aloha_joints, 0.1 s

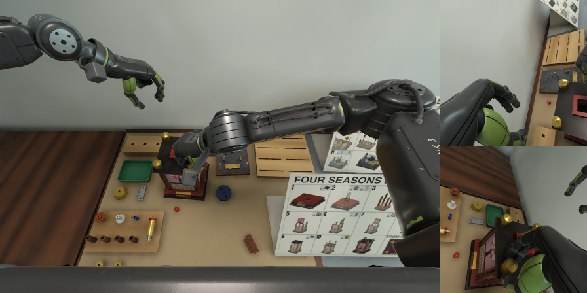R joints 82 20 -97 119 51 -60 52, 356 81 214, 0 0 -100, 54 84 0, 22, tips 15 26 124, 24 63 125, 6 61 125, -10 40 66, -21 39 60. L joints 121 55 -124 104 112 -41 -11, 500 197 323, 1 -2 -100, -64 77 -2, 37, tips 15 -21 124, 24 -73 126, 6 -72 125, -10 -41 66, -21 -39 60. Torso joints 473. Base. Head 0 55. Camera 96 2 680, 57 0 -82, 0 -100 0
[2.108, 0.956, -2.164, 1.819, 1.953, -0.710, -0.193, 0.38, 0.015, -0.021, 0.124, 0.024, -0.073, 0.126, 0.006, -0.072, 0.125, -0.010, -0.041, 0.066, -0.021, -0.039, 0.060, 1.439, 0.342, -1.691, 2.079, 0.884, -1.042, 0.907, 0.23, 0.015, 0.026, 0.124, 0.024, 0.063, 0.125, 0.006, 0.061, 0.125, -0.010, 0.040, 0.066, -0.021, 0.039, 0.060, 0.473, 0.000, 0.000, 0.000, 0.001, 0.960]

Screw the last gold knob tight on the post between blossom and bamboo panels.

[2.109, 0.956, -2.164, 1.820, 1.952, -0.710, -0.192, 0.38, 0.015, -0.021, 0.124, 0.024, -0.073, 0.126, 0.006, -0.072, 0.125, -0.010, -0.041, 0.065, -0.021, -0.039, 0.060, 1.437, 0.340, -1.690, 2.083, 0.879, -1.051, 0.919, 0.03, 0.016, 0.042, 0.120, 0.023, 0.055, 0.123, 0.006, 0.056, 0.122, -0.010, 0.040, 0.063, -0.021, 0.039, 0.058, 0.473, 0.000, 0.000, 0.000, -0.002, 0.958]
